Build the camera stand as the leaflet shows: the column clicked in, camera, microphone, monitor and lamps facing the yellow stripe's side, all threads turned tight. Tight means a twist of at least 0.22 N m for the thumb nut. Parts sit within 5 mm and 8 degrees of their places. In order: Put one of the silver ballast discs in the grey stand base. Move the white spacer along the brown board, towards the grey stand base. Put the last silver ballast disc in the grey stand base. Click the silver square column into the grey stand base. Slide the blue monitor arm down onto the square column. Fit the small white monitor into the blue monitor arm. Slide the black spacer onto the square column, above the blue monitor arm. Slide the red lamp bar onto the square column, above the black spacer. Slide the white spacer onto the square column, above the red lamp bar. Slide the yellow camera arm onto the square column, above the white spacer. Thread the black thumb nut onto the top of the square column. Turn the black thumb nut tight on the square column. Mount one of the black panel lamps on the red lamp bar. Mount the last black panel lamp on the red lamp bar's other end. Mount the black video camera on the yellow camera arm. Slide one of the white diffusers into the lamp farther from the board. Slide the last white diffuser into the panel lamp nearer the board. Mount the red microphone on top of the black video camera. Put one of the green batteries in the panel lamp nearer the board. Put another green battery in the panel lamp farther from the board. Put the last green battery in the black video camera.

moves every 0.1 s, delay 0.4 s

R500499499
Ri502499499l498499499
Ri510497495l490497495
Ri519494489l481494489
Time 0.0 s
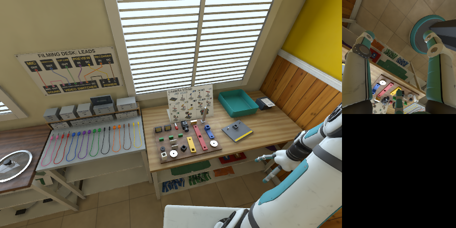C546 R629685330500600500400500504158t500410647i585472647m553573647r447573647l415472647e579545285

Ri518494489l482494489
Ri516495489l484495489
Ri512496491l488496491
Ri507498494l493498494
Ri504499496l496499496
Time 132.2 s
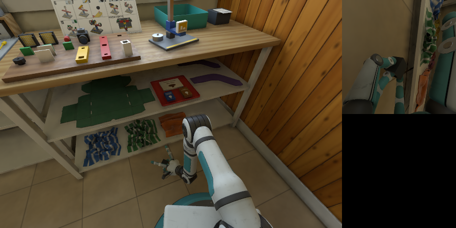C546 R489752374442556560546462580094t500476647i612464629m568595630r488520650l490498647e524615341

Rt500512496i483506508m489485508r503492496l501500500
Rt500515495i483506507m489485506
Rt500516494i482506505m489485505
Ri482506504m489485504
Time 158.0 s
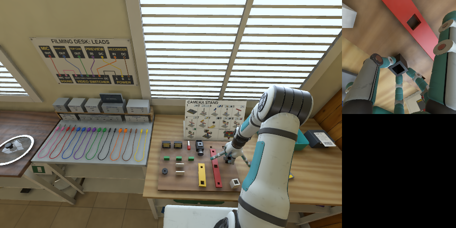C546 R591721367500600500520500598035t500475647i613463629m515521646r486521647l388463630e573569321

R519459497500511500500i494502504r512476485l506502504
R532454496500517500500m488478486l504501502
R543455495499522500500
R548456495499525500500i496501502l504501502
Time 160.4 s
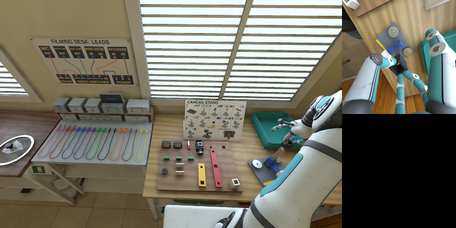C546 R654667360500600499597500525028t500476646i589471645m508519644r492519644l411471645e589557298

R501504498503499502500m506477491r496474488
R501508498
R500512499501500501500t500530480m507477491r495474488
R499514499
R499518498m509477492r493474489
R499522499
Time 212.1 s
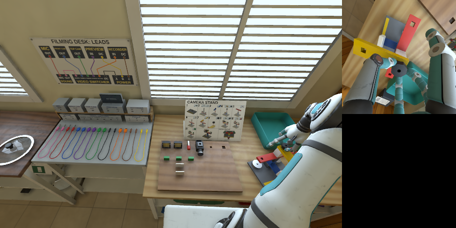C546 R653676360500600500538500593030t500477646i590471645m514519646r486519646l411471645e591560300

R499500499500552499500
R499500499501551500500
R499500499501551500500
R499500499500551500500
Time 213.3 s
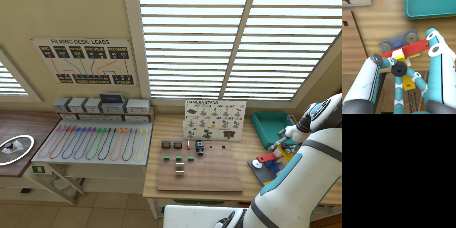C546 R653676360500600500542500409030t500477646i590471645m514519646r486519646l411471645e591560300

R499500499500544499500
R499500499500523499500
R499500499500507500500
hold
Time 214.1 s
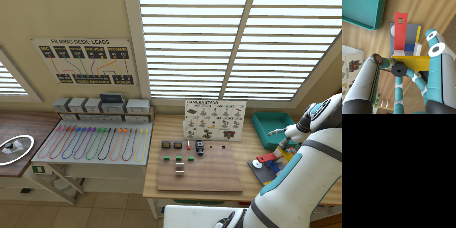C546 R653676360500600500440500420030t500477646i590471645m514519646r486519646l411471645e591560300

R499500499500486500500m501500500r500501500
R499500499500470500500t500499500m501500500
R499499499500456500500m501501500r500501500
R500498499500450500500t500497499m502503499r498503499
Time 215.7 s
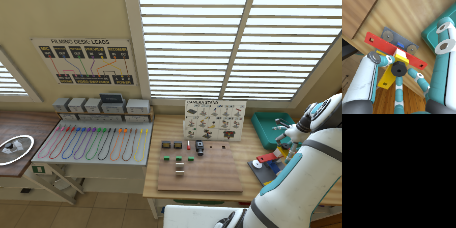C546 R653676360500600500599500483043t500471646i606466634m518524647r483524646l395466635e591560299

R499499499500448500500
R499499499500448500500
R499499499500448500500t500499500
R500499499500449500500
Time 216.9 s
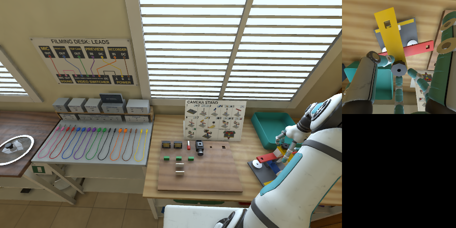C546 R653676360500600500433500574044t500470646i613464629m517525647r483524646l388464629e591560300

R499499499501448500500
R499498498500448500500
R499498499500462500500
R499499499500483500500
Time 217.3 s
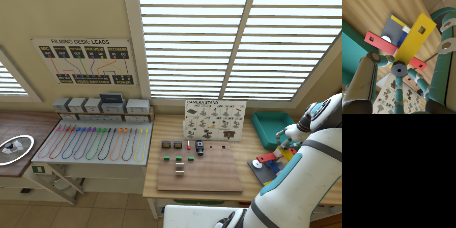C546 R653676360500600500400500505044t500470646i613464629m517525647r483524646l388464629e591560300

hold
R499499499
Rt500499500m500499499
Rt500503500m498496499r502497500
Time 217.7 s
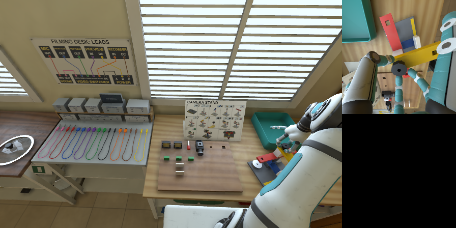C546 R653676360500600500415499447044t500470646i613464629m517525647r483524646l388464629e591560300

R499499499501501500500t500504500m497496500r502496500
R499499499501502500500r502496500
R500499499500503499500t500504500m498497500r503496500
R500499499500508499500t500504500m498497500
R499499499500514500500t500501499m499499499r501499499
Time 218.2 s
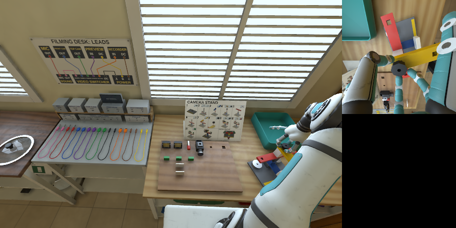C546 R653676360500600500417499444041t500471646i613464629m517523646r484523646l388464629e591560300

R499499499500525500500t500503498i497501503m497496498r502496498l502500502
R500499499500540500500t500507496i495502505m495494496r504494496l505501504
R499498499500548500500t500508496i494502505m494494496r504493496l506502505
R499498499500550500500t500509496i494502505m493493496r504493496l506502505
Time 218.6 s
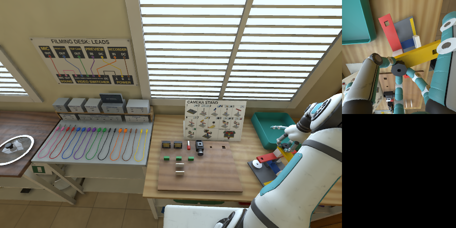C546 R653676360500600500412500452034t500475647i613464629m515520647r486520647l388464629e591560300

R500498499500551500500t500510496i494502505m493493496r505492496l506502505
R500498499500551499500i494502505l506502505
R499498499500550499500i494502504l506502504
R499498500500550500500i494502504m493492495l506502504
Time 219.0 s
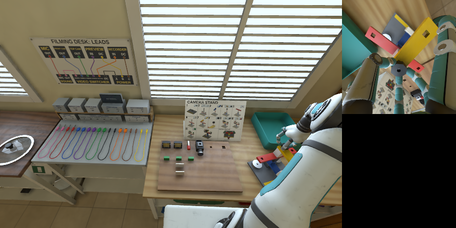C546 R653676360500600500401500511031t500476645i608465634m515518646r486519646l392465633e591560299

R499498499500551500500t500509495i494502504l506502504
R499498499500551500500i493502504m493493495l507502504
R499498499500551500500m492493495l507502504
R500498499500551500500l506502503
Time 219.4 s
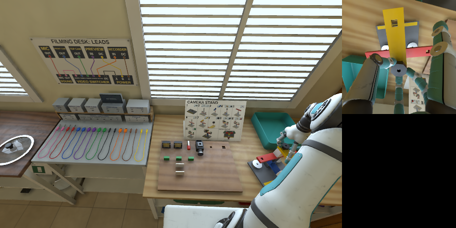C546 R653676360500600500429500571031t500477645i602467638m514519646r486519646l398467638e591560299

R499498499500550500500i497501501l505502503
R499498499500550500500i497501501
R499498499500551500500
R499498499500551500500i498501501
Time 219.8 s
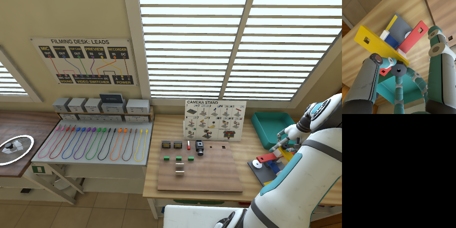C546 R653676360500600499509501600031t500477645i594470643m514519646r486519646l407469643e591560300

R499498499500551499500
R499498499500550499500
R499498499500550500500
R499498499501551500500
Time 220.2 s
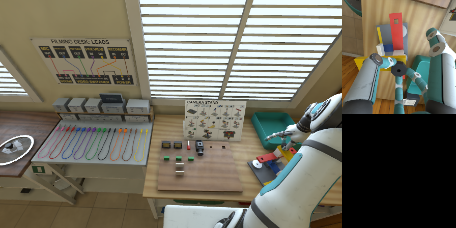C546 R653676360499600500576501565031t500477645i590471644m514519646r486519646l410471645e591560300

R499498499501551500500
R499498499500551500500
R499498499500551500500
R499498499500550500500
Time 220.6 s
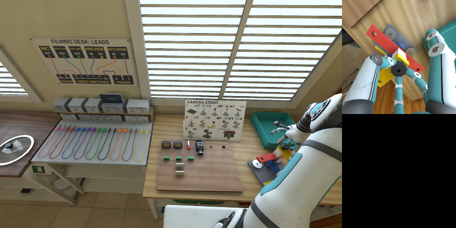C546 R653676360500600500600500494031t500477645i589471645m514519646r486519646l411471645e591560300

R499498499500550500500
R499498499500551500500
R499498499500551499500
R499498499500550499500
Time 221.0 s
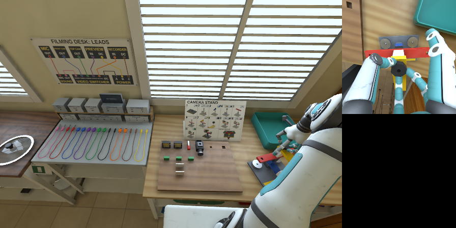C546 R653676360500600500567500426031t500477645i589471645m514519646r486519646l411471645e591560300

R499498499500550500500
R499498500500550500500
R499498500500536500500
R499498499500515500500
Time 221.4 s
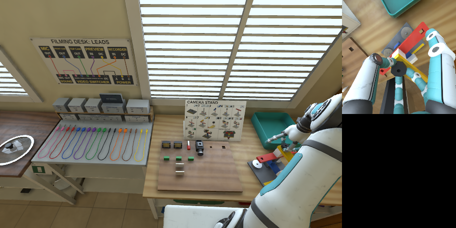C546 R653676360500600500497500400031t500477645i589471645m514519646r486519646l411471645e591560300

hold
Rt500506498m494495497r505494497
Rt500505498m494496497r504495497
hold
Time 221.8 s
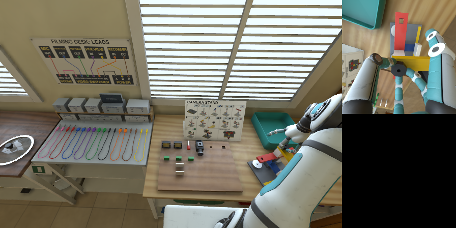C546 R653676360500600500440500420031t500477645i589471645m514519646r486519646l411471645e591560300

hold
R499498499
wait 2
R499497499500499499500t500503498m496497498r503497498
R499497499500498499500t500501500m499499500r501499500
R499498500500493500500t500499500m501500500r500501500
R499498499500486500500m501501500r500501500
R499498499500471500500r500501499
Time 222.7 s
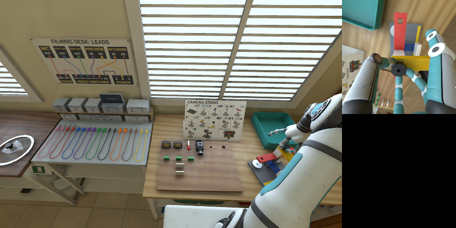C546 R653676360500600500440500420031t500476645i589471645m514519646r486519646l411471645e591560300

R499499499500456500500t500499500m501501500r500501500
R499499499500449500500t500497500m501502500r499502500
R499499499500448501500m502502500r499502500
R499499499500448501500m501501499
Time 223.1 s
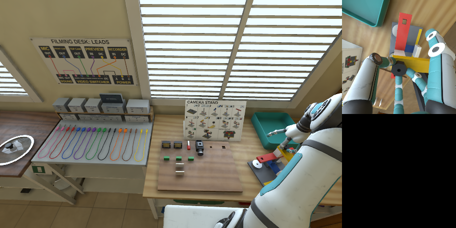C546 R653676360500600500450500413034t500475646i589471645m514520647r485520647l411471645e591560300

R499499499500448500500t500499500i511496494m502502500r499501500l489497494
R499499499501448500500t500499500i513495492r499501500l484495490
R499499499501448500500i513495492l483494489
R500499498500448500500i512496491l488496491
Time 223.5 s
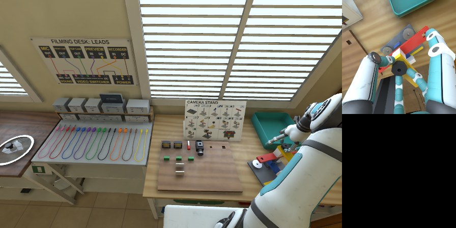C546 R653676360500600500529500404039t500472646i589471645m516523646r484522646l411471645e591560300

R500499499500448500500t500499500i510497493l491497493
R499499499500449500500t500499501i508498493r500501500
R499499499500449500500i505498495
R499498499500448500500l496499496
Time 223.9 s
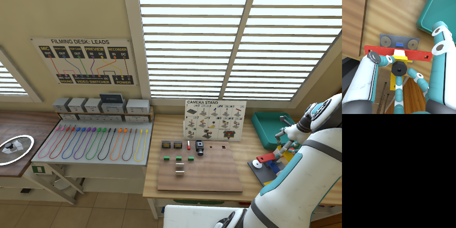C546 R653676360500600500589500454042t500471646i602467638m517524646r483523646l395466636e591560299

R499499499500448500500i502499498l497499497
R499499499500448500500i502500498
R499499499500448500500l497499497
R500499499500448500500
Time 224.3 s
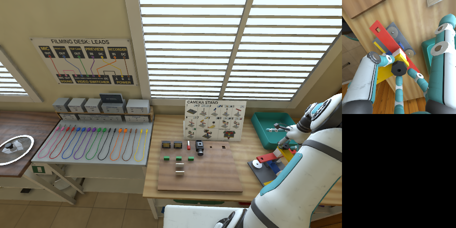C546 R653676360500600500595500531044t500470647i609464632m517524646r483524646l390464632e591560299

R500499499500448500500i502499498l497499497
R499499499500449500500
R499499499500449500500
R499499499500448500500
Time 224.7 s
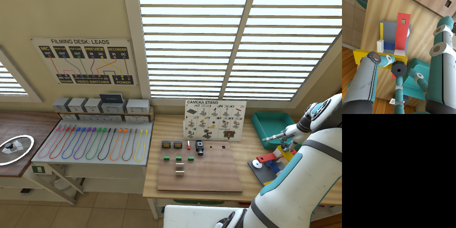C546 R653676360500600500545500590044t500470647i607465634m517524646r483524646l389464631e591560300

R499499499500448500500
R499499499500448500500
R499498499500448500500
R499498499500448500500
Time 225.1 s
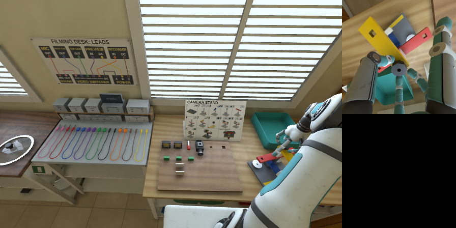C546 R653676360500600500477500597044t500470647i607465635m517524646r483524646l389464631e591560300

R499499499501449500500
R499499499501449500500
R499499499500448500500
R499499499500448500500
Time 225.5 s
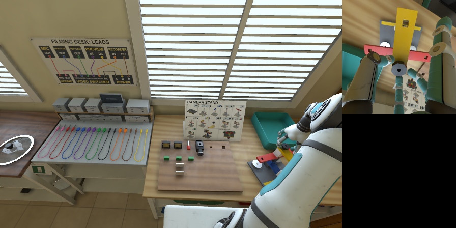C546 R653676360500600499415500552044t500470647i607465635m517524646r483524646l388464630e591560300

R499499499500462500500
R500499499501483500500
hold
hold
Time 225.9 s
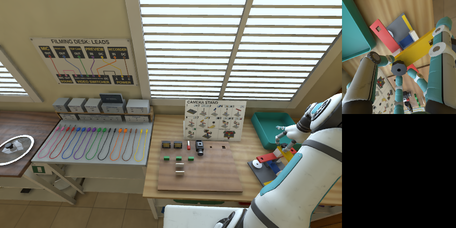C546 R653676360500600500406500466044t500470647i607465635m517524646r483524646l388464630e591560300

Rt500501500i506498494l499499499
R499498499500501499500t500504500m498497500r502497500
Rt500505500m498496500r502496500
R499499499500502500500t500505500m497496500r502496500l499500499
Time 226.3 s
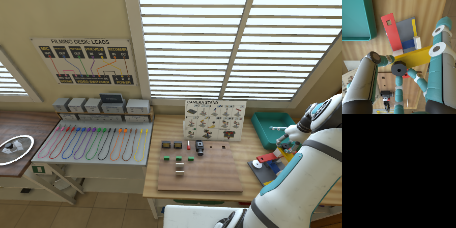C546 R653676360500600500417500444044t500470647i607465635m517524646r483524646l388464630e591560299

R499499499500505500500t500504500m497496500r502496500
R499499499500510500500t500503498m499499499r501499499
R499499499500517500500t500507496i502499498m496495497r503496497l501500501
R499499499500531500500t500512493i499500501m494492495r505492495l504501503
R499499499500544500500t500513494i496501503m493492495r505491496l507502506
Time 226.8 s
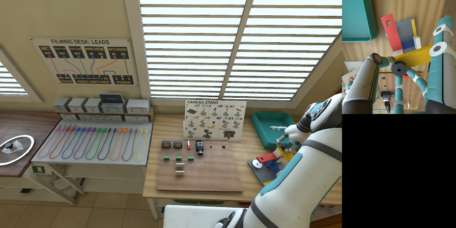C546 R653676360500600500416500446036t500474647i608465633m516521647r484521646l388463630e591560299

R499499499500550500500i495502504
R499498499500551500500i495502504l506502505
R499498499500551500500i494502504l505502504
R499499499500551500500l504502503
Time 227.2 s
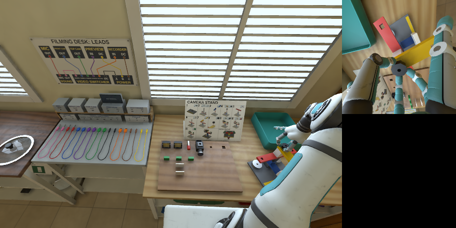C546 R653676360500600500404500472033t500476646i607465634m515520646r486520646l390464632e591560299

R499499499500550500500
R499498499500550500500i496502502l502501501
R499499499500551500500i495502503l502500501
R499499499500551500500i495502503r504491496l503501502
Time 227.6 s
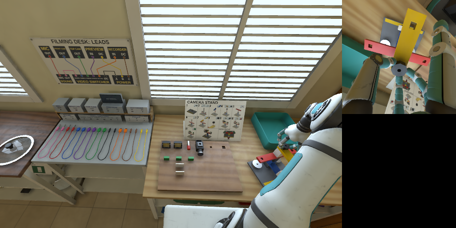C546 R653676360500600500407500538033t500476646i603466638m514520646r486520646l396466637e591560300

R499498499500551500500i495502503l504501503
R499499500500551500500
R499499500500550500500l501500501
R499498499500550500500l497499498
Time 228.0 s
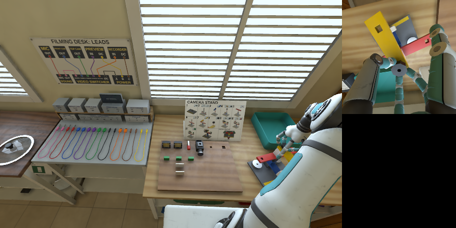C546 R653676360500600500469500595032t500476646i596469642m514520646r486520646l401468640e591560300

R499499499500551500500
R499499499500551500500
R499499499500551500500
R499499499500551500500
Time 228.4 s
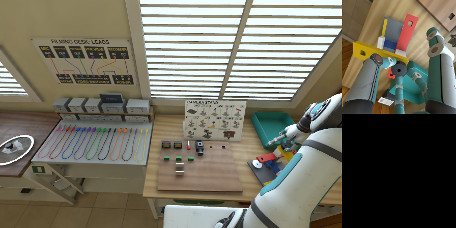C546 R653676360500600500544500590032t500476646i592471645m514520646r486520646l404469642e591560300

R499499499500551500500
R500499499501550499500
R500499499500550499500
R499498499500551500500
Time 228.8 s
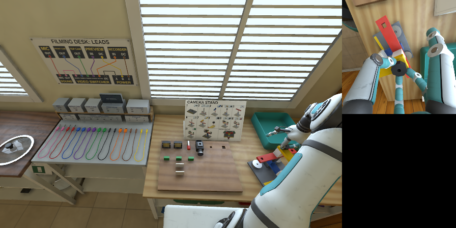C546 R653676360499600500594501533032t500476646i591471645m514520646r486520646l400468640e591560300

R499499499501551500500
R499499499501551500500
R499498499500551500500
R499499499500550500500
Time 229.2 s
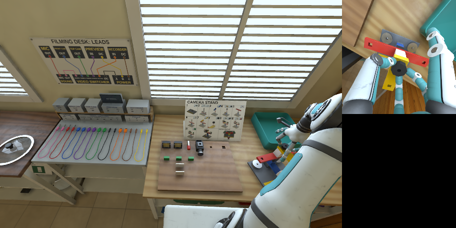C546 R653676360500600500594500467032t500476646i591471645m514520646r486520646l400468640e591560300

R499499499500550500500
R499498498500551500500
R499499499500551500500
R499499499500546499500
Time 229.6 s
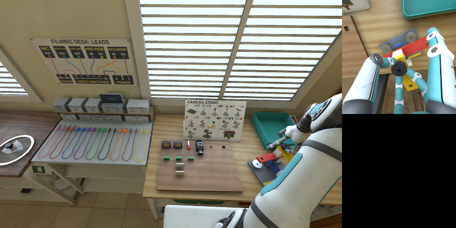C546 R653676360500600500535501406032t500476646i591471645m514520646r486520646l400468640e591560299

R499498499500527500500
R499498499500509500500
hold
Rm495492496r504490495
